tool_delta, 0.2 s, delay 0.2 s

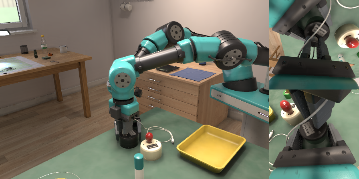R -36 448 702, 9 36 -93, -100 0 -10, 69. L -47 405 677, -1 100 2, 75 1 -66, 19. Camera 474, -1 36 93, 100 3 0

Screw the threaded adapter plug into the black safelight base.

R500500500500500500487 L500500500500500596494
